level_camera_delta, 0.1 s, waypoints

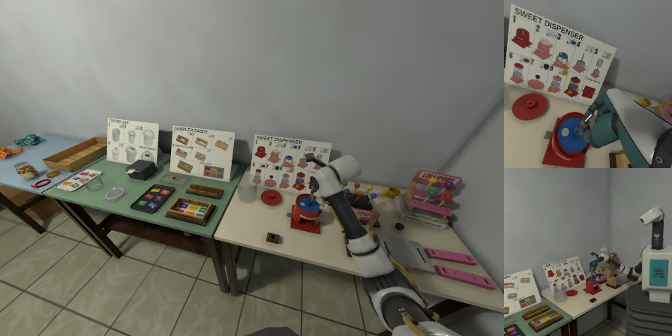R 262 477 518, -23 97 12, 46 0 89, 12, tips 15 28 124, 15 66 126, 7 43 69, -10 41 61, -22 39 55. Base. Camera 681, 0 59 81, 100 0 0

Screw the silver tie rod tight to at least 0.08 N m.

R500498500497465491499t500500500i500499500m499500505r500501504l501501503 B500500500
